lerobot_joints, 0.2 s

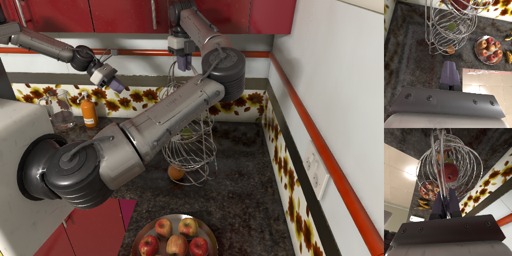R joints 111 38 -90 78 104 -106 -8, 586 -253 494, 0 0 -100, 77 -64 0, 9. L joints 125 21 -136 95 4 27 103, 567 4 389, 11 -76 -64, -99 -14 0, 0. Torso joints 511. Base. Camera -262 -546 796, 81 26 -53, 29 -96 -1
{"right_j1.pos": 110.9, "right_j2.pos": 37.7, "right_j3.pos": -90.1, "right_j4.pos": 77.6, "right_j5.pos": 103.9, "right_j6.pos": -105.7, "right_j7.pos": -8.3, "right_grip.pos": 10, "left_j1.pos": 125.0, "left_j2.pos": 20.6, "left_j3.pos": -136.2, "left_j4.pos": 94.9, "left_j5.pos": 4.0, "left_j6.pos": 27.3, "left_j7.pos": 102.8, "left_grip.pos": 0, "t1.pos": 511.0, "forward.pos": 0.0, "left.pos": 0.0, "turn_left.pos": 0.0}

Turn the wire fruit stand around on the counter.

{"right_j1.pos": 110.5, "right_j2.pos": 37.8, "right_j3.pos": -90.8, "right_j4.pos": 77.5, "right_j5.pos": 103.6, "right_j6.pos": -104.9, "right_j7.pos": -8.8, "right_grip.pos": 7, "left_j1.pos": 124.8, "left_j2.pos": 20.5, "left_j3.pos": -136.1, "left_j4.pos": 94.7, "left_j5.pos": 4.0, "left_j6.pos": 27.2, "left_j7.pos": 102.7, "left_grip.pos": 1, "t1.pos": 512.6, "forward.pos": 0.0, "left.pos": -0.1, "turn_left.pos": 0.0}
